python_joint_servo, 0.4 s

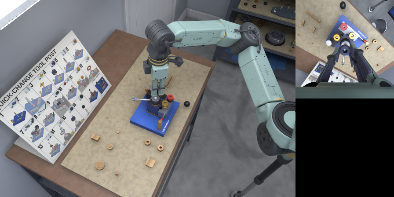R joints 53 107 -67 103 -68 108 -163, 671 13 176, 0 -1 -100, -64 77 -1, 27. Torso joints 583. Base. Camera 421 551 906, 28 -53 -80, -87 -48 1
arm.servo_j([0.923, 1.871, -1.170, 1.790, -1.179, 1.879, -2.852])
arm.gripper.move(0.027)
torso.move(0.583)
base.move(0.000, 0.000, 0.000)

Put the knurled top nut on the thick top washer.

arm.servo_j([0.922, 1.849, -1.182, 1.812, -1.191, 1.863, -2.857])
arm.gripper.move(0.018)
